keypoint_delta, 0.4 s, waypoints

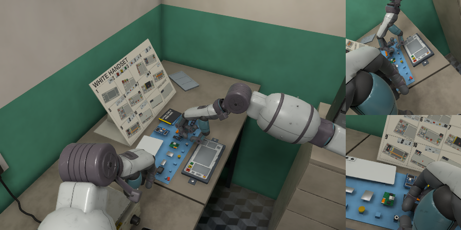R 61 758 727, -22 95 -22, -83 -6 56, 1, tips 24 43 133, 27 73 135, 8 54 93. L -84 632 424, 0 100 0, -45 0 -89, 30, tips 21 -33 153, 30 -83 155, 6 -83 154. Base. Camera 786, 0 66 75, 100 0 0

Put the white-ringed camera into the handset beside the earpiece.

R494509490503500498495499503t500500500i500500500m500500500 L500500500t500500500i500500500m500500500 B500500500
